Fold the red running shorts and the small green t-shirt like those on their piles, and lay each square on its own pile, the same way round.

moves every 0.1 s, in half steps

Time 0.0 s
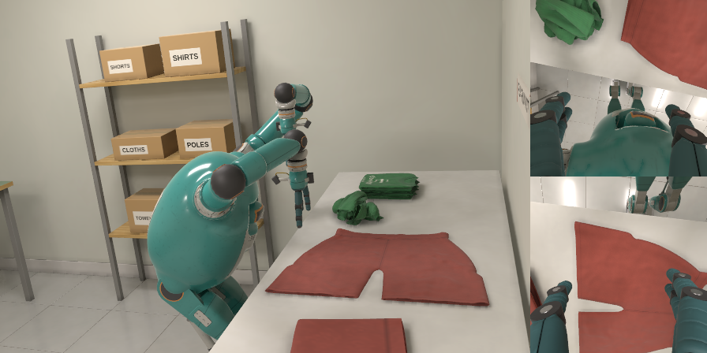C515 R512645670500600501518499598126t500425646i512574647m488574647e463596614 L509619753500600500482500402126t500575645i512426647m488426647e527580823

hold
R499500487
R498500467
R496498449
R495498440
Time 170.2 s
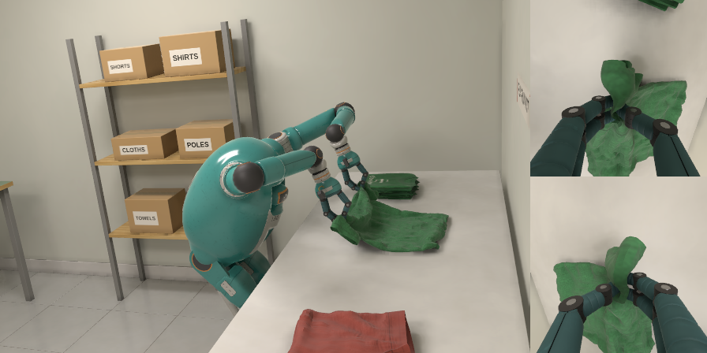C515 R545666705533593488412536532000t500496641i512508645m488507645e474608658 L575665787534593488588464468000t500504643i512493646m488492646e575605866

R468522511505500510500 L468522511504500512500
R470520512505500510500 L470520512505500510500
R470518510503500510500 L470518510503500508500
R473516509503500510500 L473518509503500508500e501498498
R475516510503500508500 L476516508503500510500
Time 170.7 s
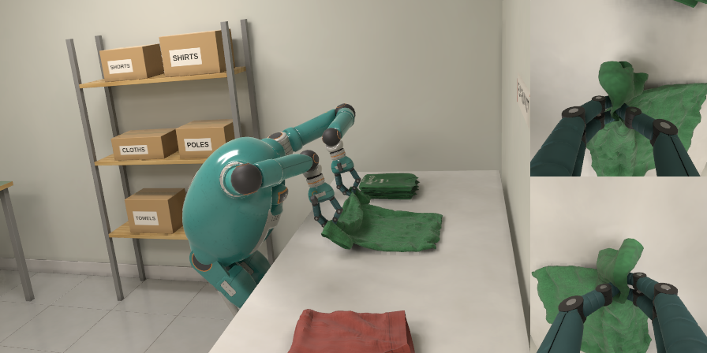C515 R537671708525596491409527533000t500496641i512508645m488507645e473608658 L567670790526596491591473467000t500504643i512493646m488492646e575606866

R477516508503500508500 L477514508503500510500
R480514507502500507500 L477512508503500508500
R481512505502500507500 L480512507502500505500
R483510506502500507500 L483510506502500505500
R490506505 L490506503500500504500
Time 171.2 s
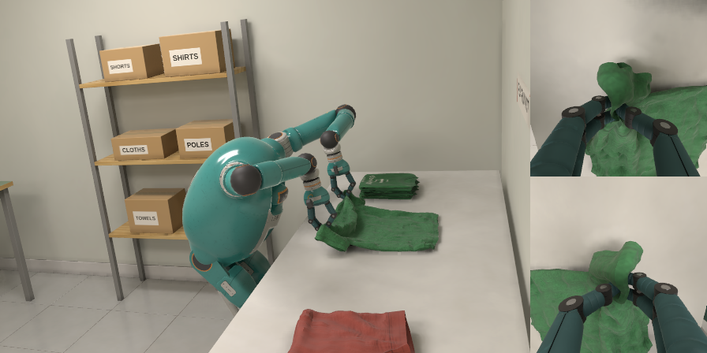C515 R532674710519598493408521533000t500496641i512508645m488507645e472609657 L561673792520598493592479467000t500504643i512493646m488492646e576607865

hold
L500500500
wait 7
R495506502501500503500 L495506502501500503500
R490512505502500505500 L488512504502500505500
R487516506503500508500 L484518502503500508500
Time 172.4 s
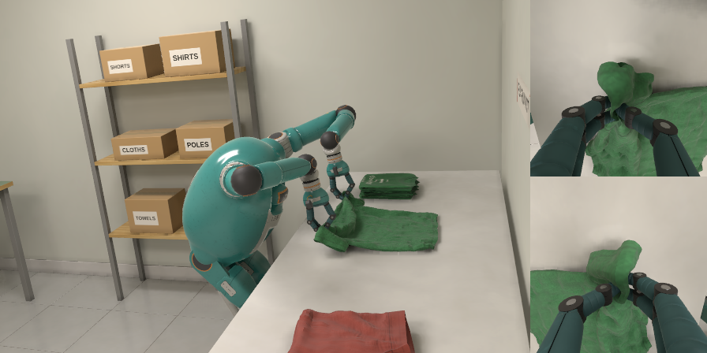C515 R530676710517598493408519533000t500496641i512508645m488507645e473610657 L560675792518598494592481467000t500504643i512493646m488492646e576608865

R484520507503500508500 L483520504503500508500
R484524509503500510500e508500501 L483524504503500510500
R484526509505500510500 L481526504503500510500
R486526508503500510500 L484526502503500510500
R486528508503500508500 L484528502503500508500
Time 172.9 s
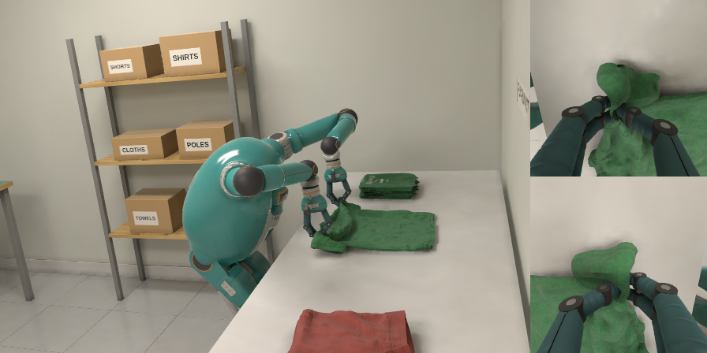C515 R526682712509600497406510534000t500496641i512508645m488507645e475611657 L555681793509600497594490466000t500504643i512493646m488492646e577612864

R489528506502500505500 L487528501502500507500
R492526505502500505500 L489524502502500505500
R493522506 L491522501e504506491
R496518505501500503500i500483492 L494518500501500503500i500519490m500518491
R497510501t500507495i500491495m500493496 L496510499t500490494i500510494m500510494
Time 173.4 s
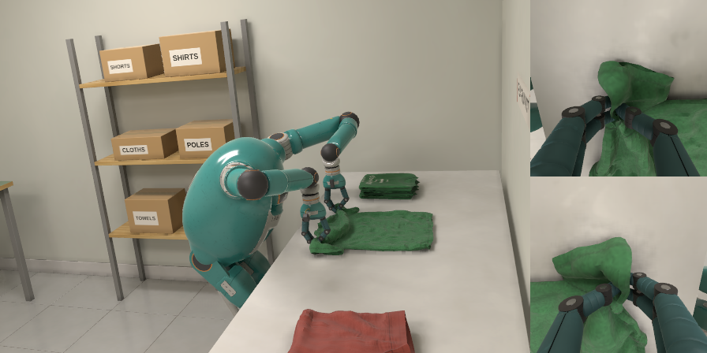C515 R524688714505600498406505534000t500496641i512508645m488507645e477613657 L553687793505600499594495466000t500504643i512493646m488492646e578615862

Rt500489502i500507500m500508501 Lt500509501i500493499m500493499
Rt500477504i500519501m500519502 Lt500523503i500481501m500481501
Rt500474505i500521502m500522503 Lt500526503i500479501m500479501
Rm500516502
Rt500492501i500507501m500507501 Lt500508501i500493500m500493500
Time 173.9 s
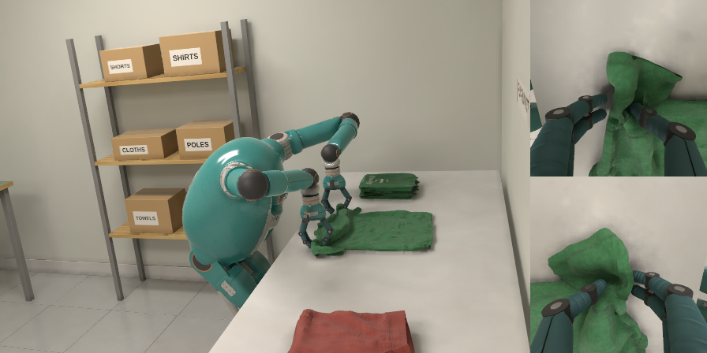C515 R524689714505600498406505534037t500472646i512526646m488526647e477613657 L552688793505600499594495466037t500528645i512474647m488474646e578616862

Rt500499500i500502500m500502500
hold
Lt500499500
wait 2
R499490502499498502500 L500490500499504502500
R499480502500494504500 L500480500500506504500
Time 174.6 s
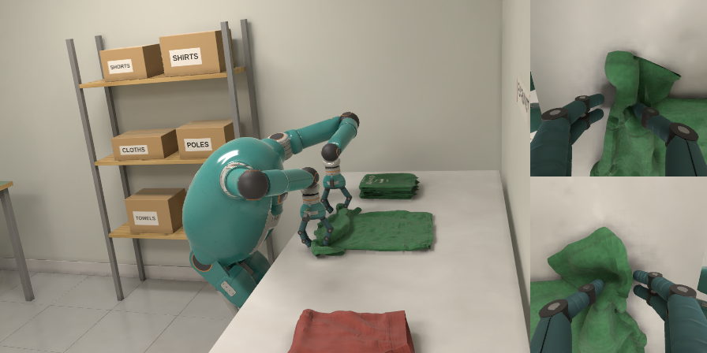C515 R524687714504600498406504533040t500471646i512528646m488528647e477613657 L552686793504600498593496464040t500529646i512472647m488472646e578615862

R500472500502492505500 L502472501502506505500
R501470498502492505500 L502472501502508505500
R500470500502492505500 L500472500502510505500
R500470500502490507500 L501470498502510505500
R503474499502490507500 L501472498502510507500
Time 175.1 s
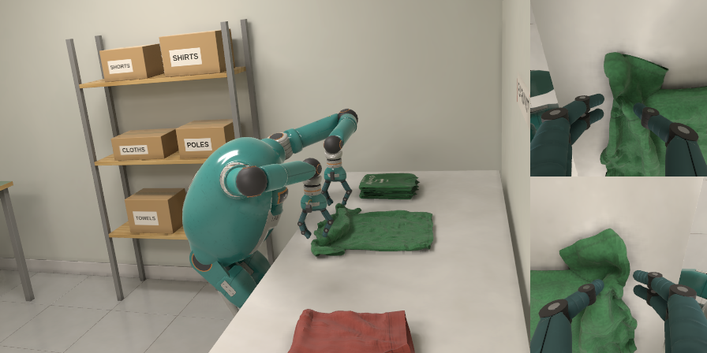C515 R524679714499600500403498525040t500471646i512528646m488528647e476611658 L552679793499600500590501457040t500529646i512472647m488472646e577612863

R502478501503488508500i500499500m500499500 L501478498503512508500m500501500
R501484503503482508500 L500484500502518507500
R501490503504476506500t500501500 L501490498502524507500t500499500m500499500
R502492505507472505500 L498494495499528508500i500501500m500501500
R503494510506470507500m500499500 L494494489499532508500m500499500
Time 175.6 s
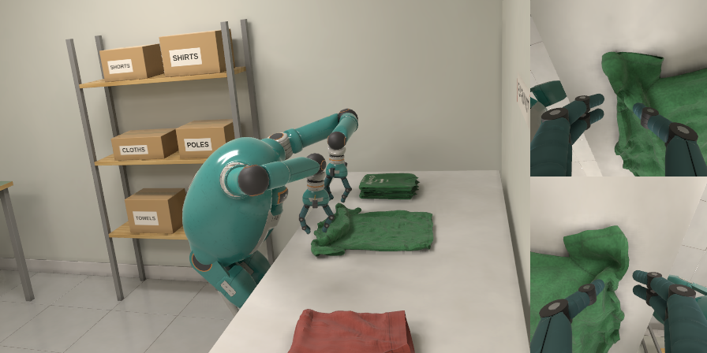C515 R524676715492600504400492505039t500472646i512527646m488528647e478610658 L552675792492600502579508439039t500528646i512472647m488472646e577612863

R503496514506468507500t500501500i500499500 L491494486499534508500t500496499i500503499m500503500
R505496519507466505500i500500501 L491496486497534507500t500498500i500502500e504502484
R505494521507466505500t500504499i500497500m500496499 L488496482497536507500t500495499i500503500e504500478
R506496524507464505500t500502500i500498500m500498500 L486496480499536508500t500499500i500501500m500502500
R506498524507464505500t500505499i500496499m500496499 L487498478498536510500t500497500i500502500m500502500
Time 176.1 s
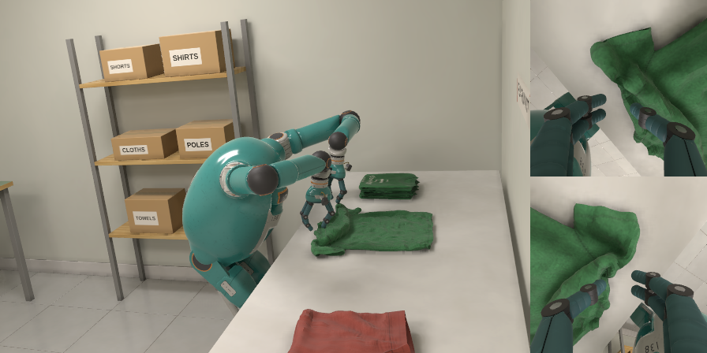C515 R525675721486599507405488472034t500474645i512525647m488525647e485611660 L548674788485599505554512417032t500525645i512475646m488475646e579613857

R506498524506466507500t500499500i500499500m500499500 L486498480496536509500t500501500i500500501m500499500
R505498521507466505500t500503499i500497499m500497499e530502512 L488500482497536507500t500497500i500503500m500502500
R505500519507464505500t500500501i500500501m500500501e528500511 L489500483497534507500t500501500i500501500m500499500
R504500517509466504500t500504500i500498500m500498500e521502508 L491500484496534509500t500497500i500503499m500502500
R502502516510468502500t500499500i500501500m500501500 L492502486495532509500t500501500i500501500m500499500
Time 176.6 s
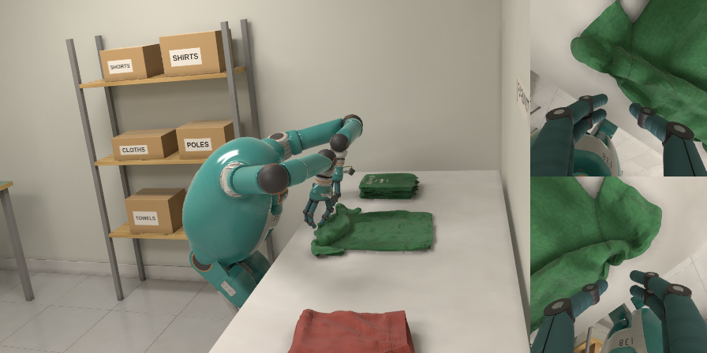C515 R526674726479598508419488443029t500477645i512523647m488523647e493612662 L545674783479597508523513403029t500523645i512477646m488476646e580616850

R501504513510468502500t500500501i500499500m500499500 L492504488493530506500t500497500i500503500m500502500
R501506513510468502500t500501500 L492504488493530506500t500500501i500501500m500502500
R503506514510470502500t500505499i500497499m500497499 L494508489493530506500t500497500i500502500
R503508514508472501500t500501500i500498500m500498500 L495508490495528507500t500501500i500500501m500502500
R502508511508472501500m500499500 L495508490495526507500i500500501
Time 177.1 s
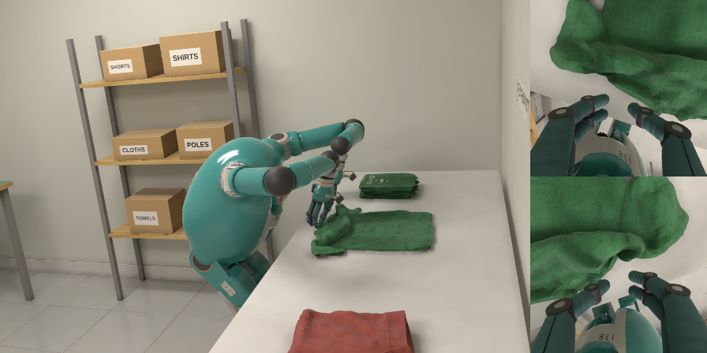C515 R527676730476596510439493421025t500479645i512521646m488521646e497615664 L544675780475596509495508400026t500522645i512479647m488478646e581620847

R501508509508474501500t500499500i500501500m500501500 L494508489493526506500t500501500i500501500m500499500
R501508509507476503500i500499500m500499500 L495508492493524506500i500501499m500501500
R500508511506476502500t500501500i500499500m500500501 L495508492496522505500m500499500
R501508509506478500500t500504499i500497499m500497499 L497508492496520505500t500497499i500503499m500502500
R502508507506480500500t500499500i500501500m500500501 L497508492496518505500t500499500i500500501
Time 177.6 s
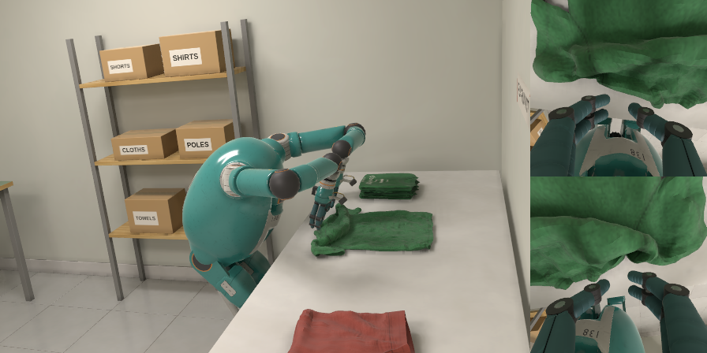C515 R527678732472595510458498409023t500480645i512520646m488520646e500618665 L542678778472595510474502403025t500521645i512481646m488479646e581624843

R502508507506484500500t500499500i500499500m500499500e509502505 L496508494497516503500t500496499i500503499e500504489
R500508506504486500500t500499501i500500501 L498506495497514503500t500493498i500505499m500505499e499498491
R499504504502492501500 L499504497t500501501i500499500m500500501
L500502500500504500500t500503501
R500500500500500500500 L500502500500502500500m500498501
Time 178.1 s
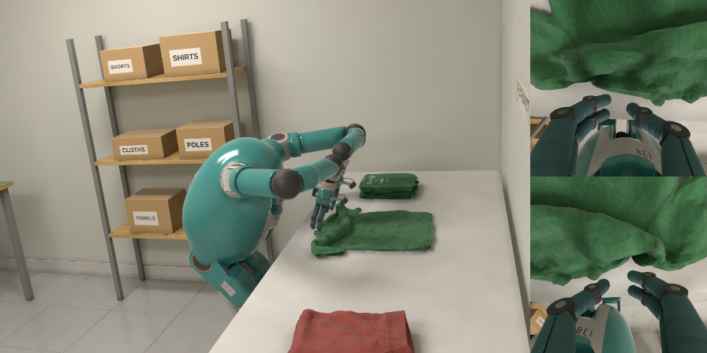C515 R527679733471595510466500406024t500479646i512520647m488520647e502618666 L542679777471595511465500406023t500520645i512481646m488480647e581625842

hold
R500500500
R499506502 L498506499
R499514504 L496512499
R500520506 L495518496
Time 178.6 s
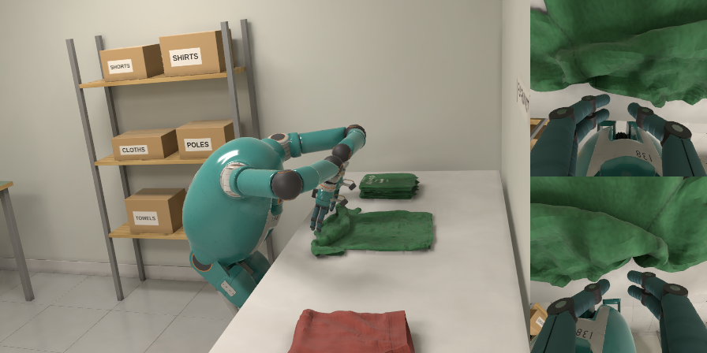C515 R527681734471595510466500406024t500479646i512520647m488520647e502619666 L541681777471595511466500406024t500521645i512480647m488480647e581626842

R500524506 L494522493
R499526508 L494524493
R499526508 L494524493
R497526507 L493524495
R497526507 L493524495
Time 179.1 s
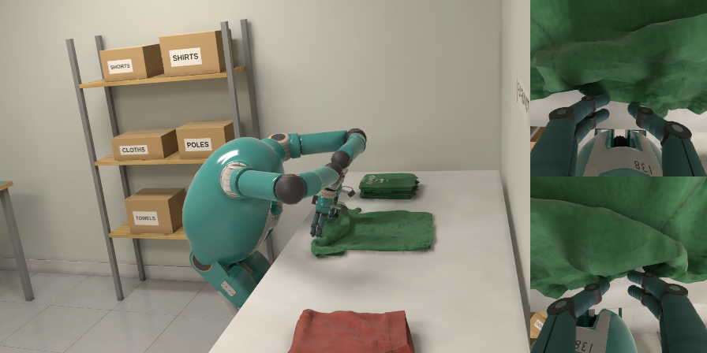C515 R526688736471595510466500406024t500479646i512520647m488520647e504623666 L539687775471595511466500406024t500521645i512480647m488480647e581629839

R500522506 L493520495
R500516504 L495516496
R499508502 L499510497
hold
hold
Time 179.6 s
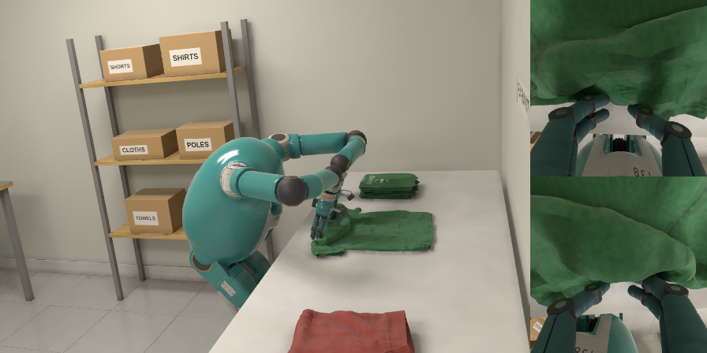C515 R526691737471595510466500406024t500479646i512520647m488520647e505624667 L539690774471595511466500406025t500521645i512480646m488480647e581631838

R495504502 L497502501
R492504503 L494502504
R488504504501500503500 L491500507501500503500
R485502505 L490500509
R483502504i500502501 L488502508
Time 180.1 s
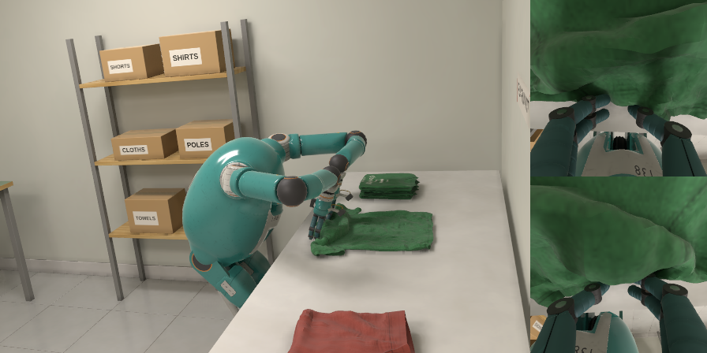C515 R524691738470595510466499406023t500479646i512519646m488520647e505625667 L537690776470595511466500406024t500521645i512481646m488480647e581632839

R483502506501500503500 L486500509499500502500
R483502506 L486500509
R482502508503500503500i500503501 L486500509501500503500
R481502505 L486500509i500498501
R481502505i500503501 L483500511501500503500
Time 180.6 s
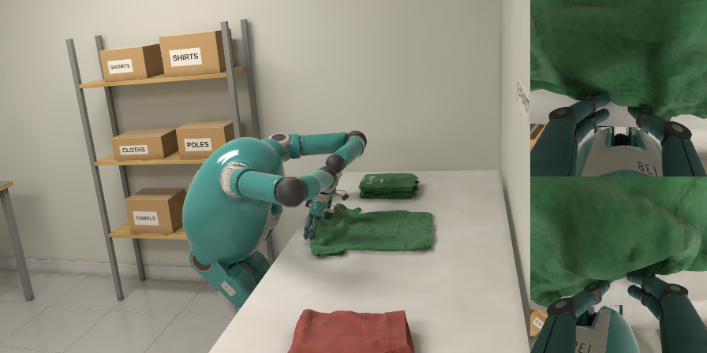C515 R519691739469594511466500406023t500479646i512519646m488520647e505625666 L533690778469594512466500406024t500521645i512480646m488480647e581632840

R480502507501500503500 L485500511
R480502507 L486502509
R481504505501500503500 L486502509501500503500
R483504506i500503502e500496500 L486500509
R483502504501500503500i500503502 L488500508
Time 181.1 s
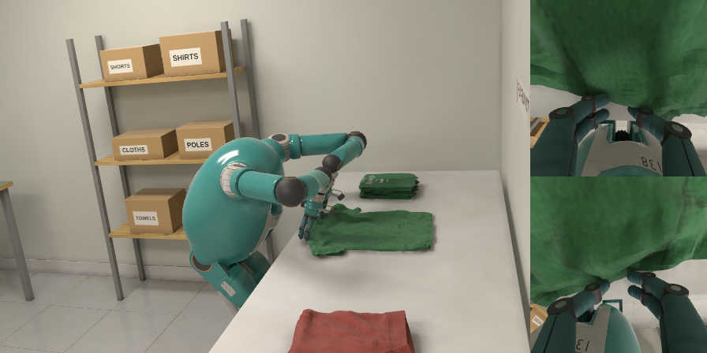C515 R515691741468594511466500406024t500479646i512519646m488520647e505625666 L529690781468594512466501406025t500521645i512480647m488480647e581633840

R483502504 L489500506499500502500
R485504505501500503500i500504502 L491500507
R490504505 L492502505
R492504503
hold
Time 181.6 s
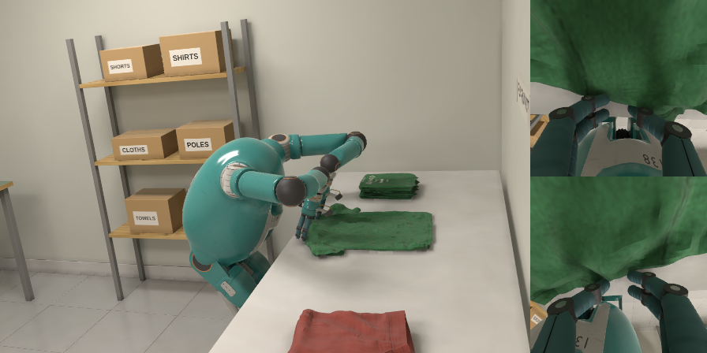C515 R513691742467594511466499406024t500479646i512520647m488520647e505624666 L527690782467594512466500406025t500521645i512480647m488480647e581633841

hold
hold
R497486501 L500490500i500499500
R500468500 L501476503
R504456500501500498500i500500499 L505466504
R511454500500500496500i500498499 L507464503i500501500
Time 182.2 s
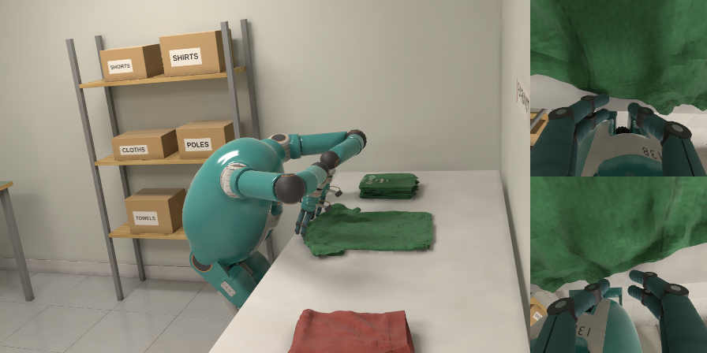C515 R513685742467594512466500406025t500479646i512523648m488520647e504621666 L528685782467594512466500406025t500521645i512479647m488480647e581631842

R520452499497500490500 L509462505500500496500e499466508
R531452497496500488500 L511462511497500490500
R543456495495500485500 L515462517495500485500
R552462494495500485500 L519466522495500485500
R561466492494500487500 L522468526496500488500
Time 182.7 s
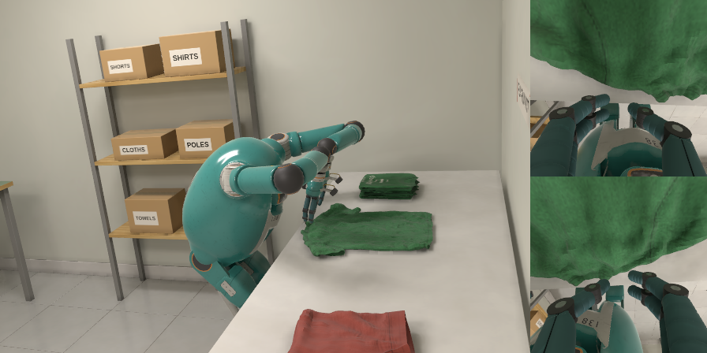C515 R523673741478597508466500406024t500479646i512521647m488520647e504614668 L531675786476597509466500406025t500521645i512480647m488480647e581621846

R564474490494500487500 L522472526496500488500
R559482491495500490500e513488511 L520478525495500490500
R549488491497500490500e509490510 L515484521497500492500
R530496495e503494503 L510492513500500496500
R510500497
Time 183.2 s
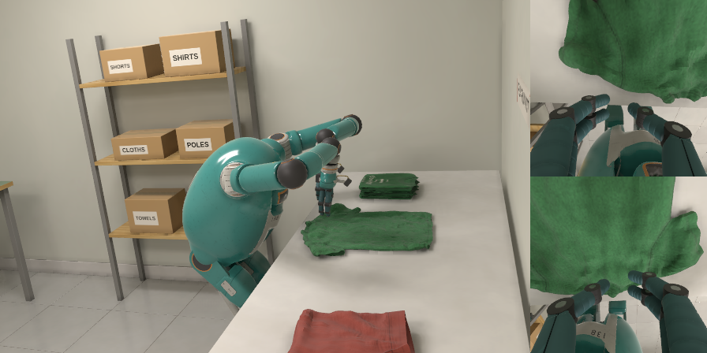C515 R537669738487599505466500406024t500479646i512521647m488520647e507612670 L536670792484599506466500406025t500521645i512480647m488480647e580617855

L500500500
hold
B501500501
B504501510
B511504527
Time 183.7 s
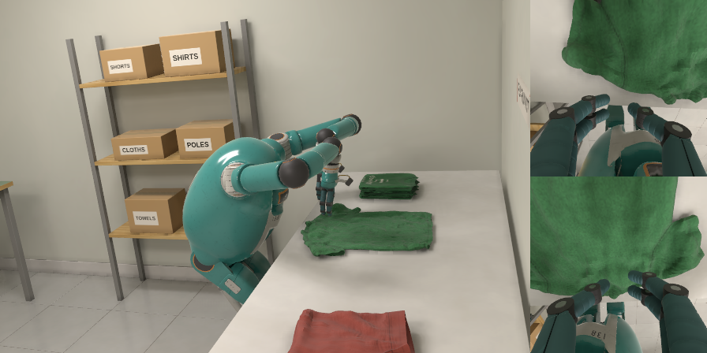C515 R539668739487599505467500405024t500479646i512521647m488520647e509611671 L537670793484599506468500405025t500521645i512480647m488480647e580617856

B519507545
B524510557
B525510560
B522509555
B517507543
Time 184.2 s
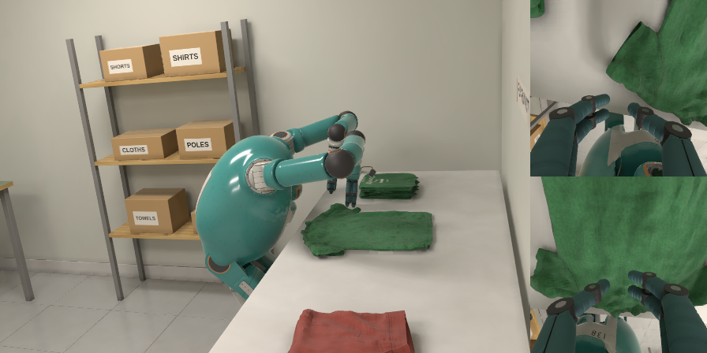C515 R562669758486599502487500401024t500479646i512521647m488520647e545611684 L550670810483598502488500401025t500521645i512480647m488480647e579617879

B510504525
hold
hold
hold
hold
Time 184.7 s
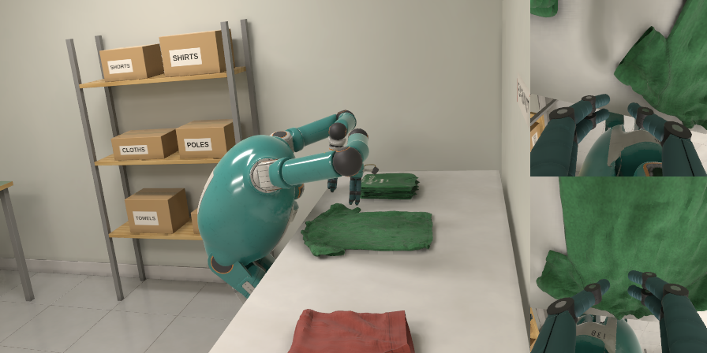C515 R564669761486599502490500401024t500479646i512521647m488520647e552611688 L551670812483599502490500400025t500521645i512480647m488480647e578617884

hold
hold
hold
R520500504499502497500 L501500498500506500500
R544500508500504496500 L504500500499512497500
